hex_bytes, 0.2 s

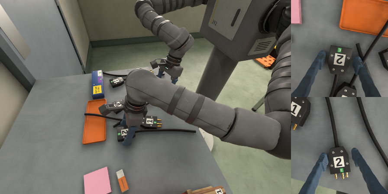R 82 476 467, -21 97 -15, -58 0 82, 63. L -73 485 259, -25 97 -5, -19 0 98, 73. Camera 507, 1 74 68, 100 -1 0

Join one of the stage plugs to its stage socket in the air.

7F482783080D8017D37E980080080080080080068F
